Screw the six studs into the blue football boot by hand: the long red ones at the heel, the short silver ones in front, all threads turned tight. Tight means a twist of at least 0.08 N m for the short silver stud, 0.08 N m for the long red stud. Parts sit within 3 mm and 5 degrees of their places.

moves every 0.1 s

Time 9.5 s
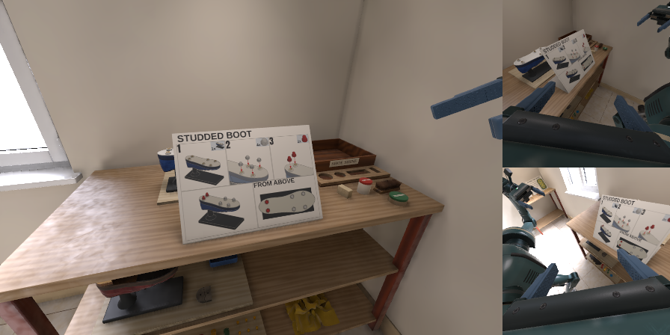C526 R559513310417550526532505595110e627549262 L428514292566545560561514422110e367559244 E504525

hold
R500499500 L500499500
R500495500e500495500 L500495500e500495500
R500490500e500490500 L500490500e500490500
R500485500e500484499 L500485500e500485500
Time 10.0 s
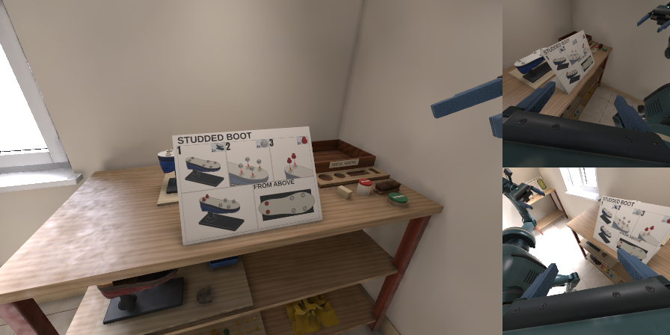C526 R559513310417549526532505595110e627549262 L428514292566545560561514422110e367559244 E504525

R500481500e500481500 L500481500e500481500
R500477500e499478502 L500477500e500477500
R500473500e498476503 L500474500e499473500
R500477500e499479503 L500477500e499477500
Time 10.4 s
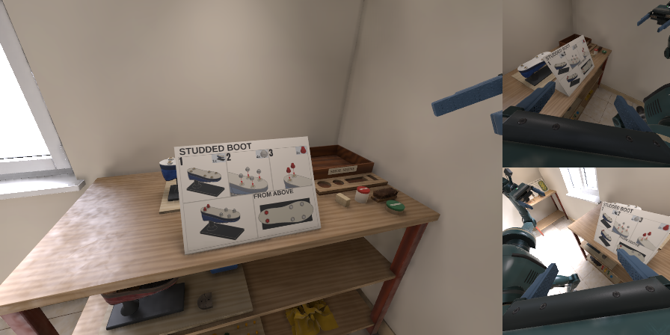C526 R559512310417549526532505595110e627548263 L428513292566545560561514422110e367557244 E504525

R500483500e500483500 L500483500e500483500
R500484500e500483500 L500483500e500483500
R500484500e500484500 L500484500e500484500
R500485500e500485500 L500485500e500485500
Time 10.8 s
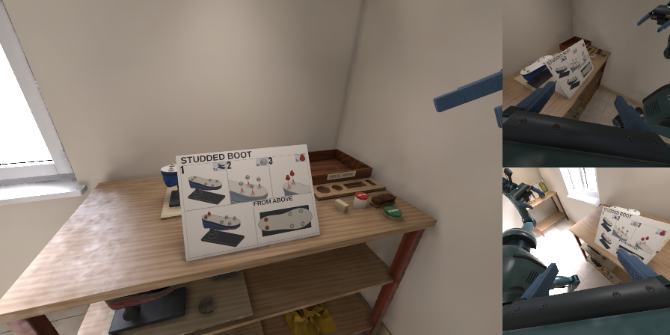C526 R559511310417550526532505595110e627547263 L428512292566545560561514422110e366557244 E504525

R500486500e500485500 L500486500e501485499
R500482500e500482499 L500482500e500482500
R500482500e500482500 L500482500e500482501
R500484500e500484500 L500484500e500484500
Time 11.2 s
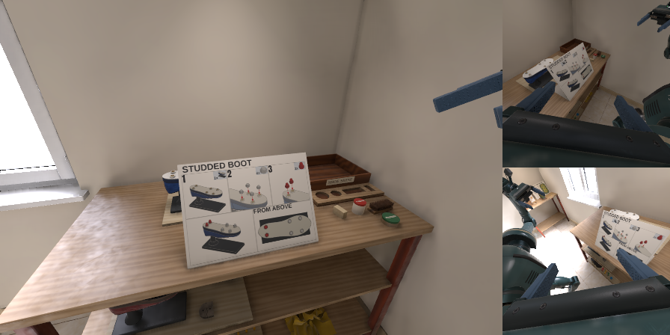C526 R559511310417550526532505595110e627547263 L428512292566545560561514422110e366557244 E504525

R500484500e500484500 L500484500e500484500
R500483500e500483500 L500483500e500484500
R500483500e500482500 L500482500e500483500
R500483500e500482499 L500483500e500483500
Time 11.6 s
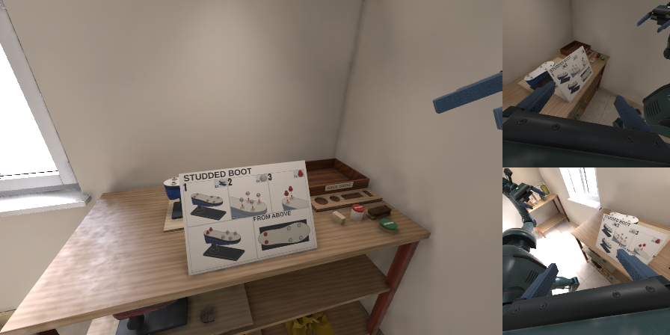C526 R559511310417550526532505595110e627547263 L428512292566545560561514422110e366556244 E504525

R500483500e500483499 L500484500e500484500
R500483500e500483500 L500483500e500484500
R500482500e500482500 L500481500e500481500
R500481500e500481500 L500481500e500480500
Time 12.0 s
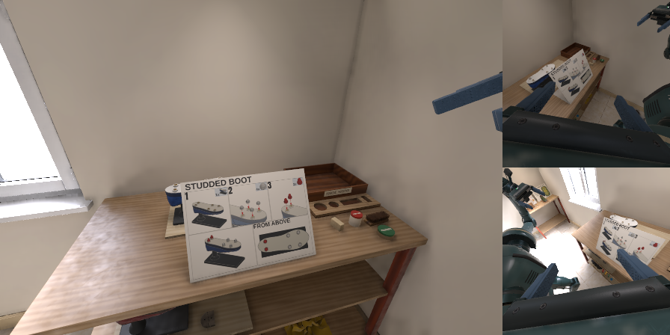C526 R559512310417550526532505595110e627548263 L428513292566545560561514422110e367557244 E504525

R500482500e500482500 L500482500e500482500
R500481500e500481500 L500481500e500481500
R500482500e500481500 L500482500e500482500
R500484500e500483500 L500484500e500484500
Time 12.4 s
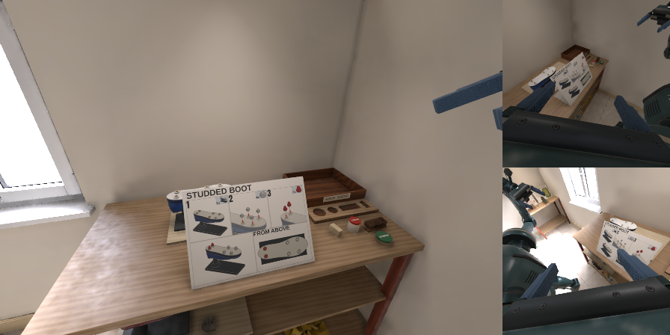C526 R559511310417550526532505595110e627548263 L428512292566545560561514422110e366557244 E504525

R500485500e500485500 L500485500e500485500
R500484500e500484500 L500484500e500484500
R500484500e500484500 L500484500e500485500
R500486500e501485498 L500487500e501487500
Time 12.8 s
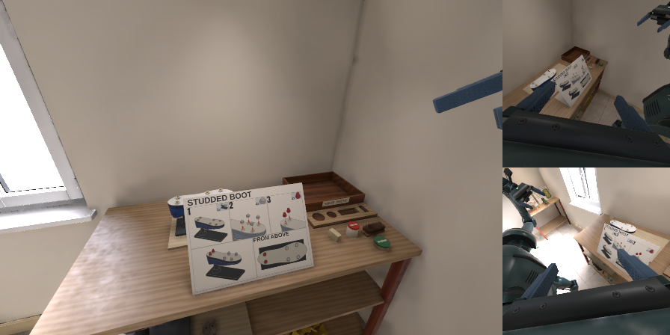C526 R559511310417550526532505595110e627547263 L428512292566545560561514422110e366556244 E504525

R500492500e502489496 L500492500e501493500
hold
hold
hold
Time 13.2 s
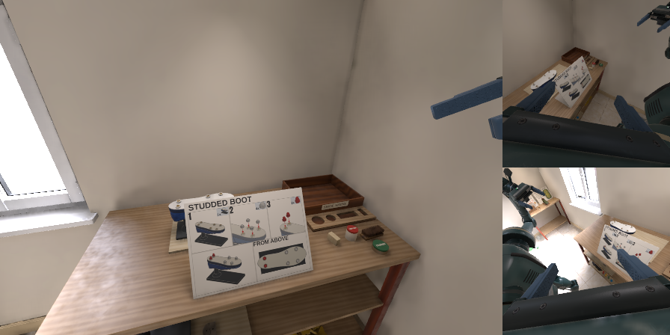C526 R559513310417550526532505595110e627549262 L428514292566545560561514422110e367559244 E504525

hold
hold
B501500501
B509502508
B523505520
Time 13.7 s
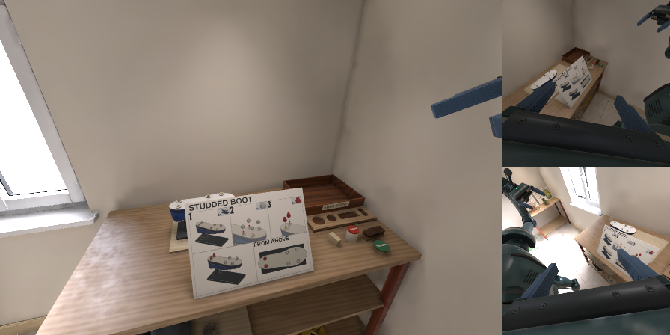C526 R559513310417549526532505595110e627549263 L428514292566545560561514422110e366559245 E504525

B538508533
B549511543
B553512547
B549511544
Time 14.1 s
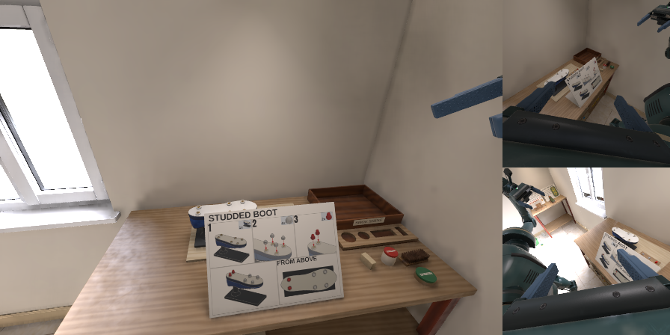C526 R559513310417550526532505595110e627549261 L428514292566545560561514422110e367559243 E504525

B539509535
B525506523
B510503510
hold
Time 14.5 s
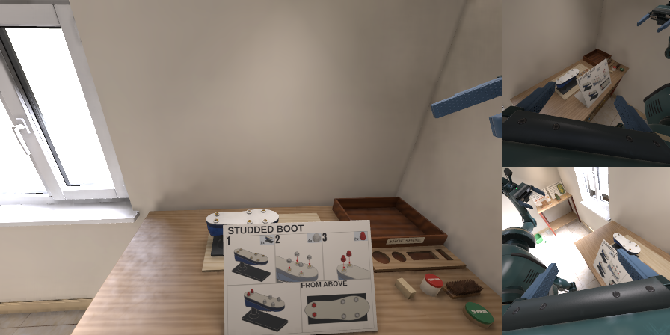C526 R559513310417550525532505595110e627549261 L428514292566545560561514422110e367559243 E504525

B499500499
B502500501
B504500503
B505501504
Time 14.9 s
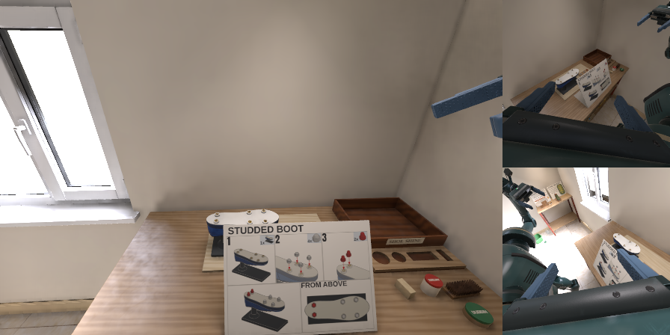C526 R559513310417550526532505595110e627549262 L428514292566545560561514422110e367559244 E504525

B505501505
B506501505
B507501506
B508501507
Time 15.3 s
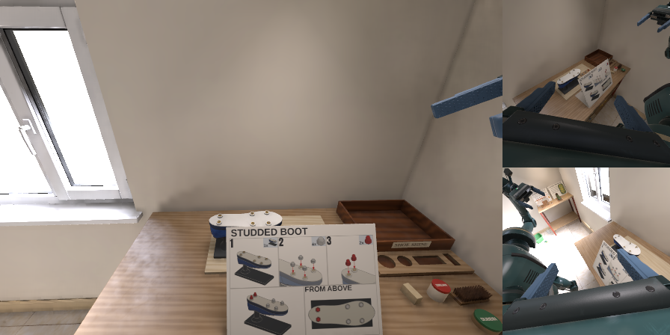C526 R559513310417550526532505595110e627549262 L428514292566545560561514422110e367559244 E504525

B508502507
B508502507
B509502508
B510502509
